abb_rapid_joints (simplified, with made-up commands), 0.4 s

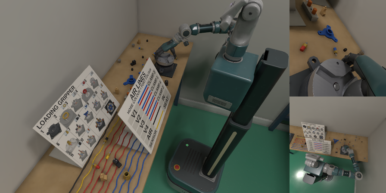R joints 42 85 -50 120 86 -48 -8, 457 -269 95, 4 -1 -100, 77 64 2, 96, tips 15 -14 121, 21 120 115, 4 120 117, -13 115 117, -28 113 96. Torso joints 661. Base. Camera 45 758 884, 34 -59 -73, -87 -49 0
MoveAbsJ [42.4,84.7,-49.6,119.8,85.6,-47.9,-7.5], v10, fine, tool0;
g_MoveTo 96.0;
Set_thumb [15.1,-13.8,120.9];
Set_index [21.1,119.7,114.8];
Set_middle [3.9,119.8,116.7];
Set_ring [-13.1,115.4,116.8];
Set_little [-27.9,113.0,95.8];
Set_torso [661.0];
Set_base [0.0,0.0,0.0];

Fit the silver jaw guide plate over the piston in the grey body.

MoveAbsJ [42.5,84.6,-49.4,119.7,85.9,-48.1,-7.7], v10, fine, tool0;
Set_thumb [15.8,23.6,124.0];
Set_index [18.8,98.9,121.7];
Set_middle [3.8,108.8,119.2];
Set_ring [-9.1,109.4,118.7];
Set_little [-27.8,113.5,96.3];
